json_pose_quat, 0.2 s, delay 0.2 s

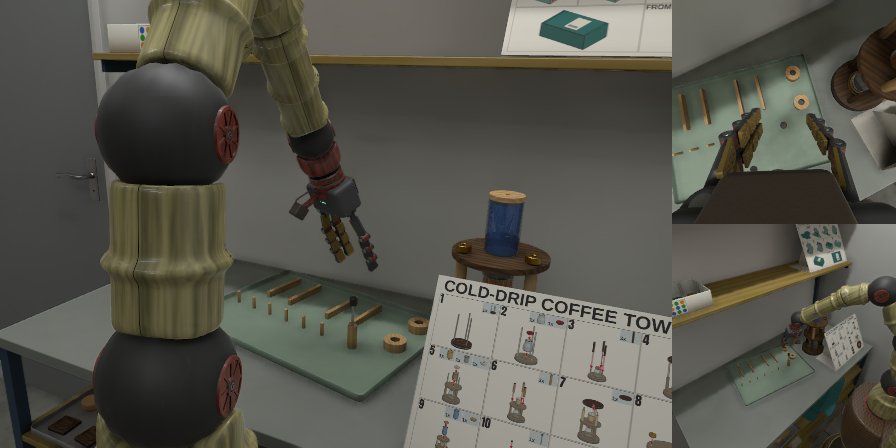R 645 -84 1032, 33 -27 -90, -64 -77 0, 73. Base. Camera -361 -225 1397, 94 17 -28, 19 -98 2
{"arm": {"position": [0.645, -0.084, 1.032], "rotation": [0.074, 0.917, -0.332, 0.208], "gripper": 0.073}, "base": [0.000, 0.000, 0.000]}

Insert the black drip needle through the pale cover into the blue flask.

{"arm": {"position": [0.645, -0.084, 1.012], "gripper": 0.033}}
